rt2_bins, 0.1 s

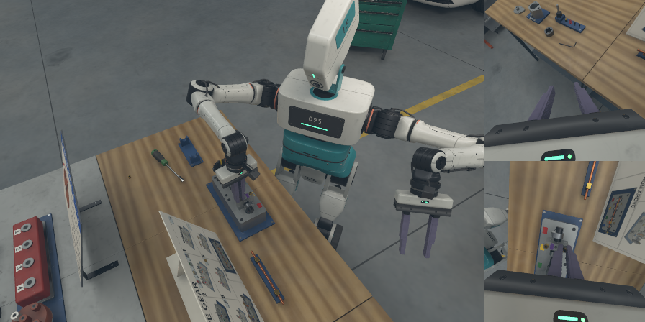R 486 -150 134, 0 0 -100, 85 -52 0, 9. L 485 399 192, 54 19 -82, 21 -97 -10, 50. Base. Camera 1046 185 1025, -59 -33 -73, -44 90 -5

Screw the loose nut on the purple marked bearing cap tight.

0 128 128 128 128 128 85 254 128 128 128 128 128 128 156 128 128 128
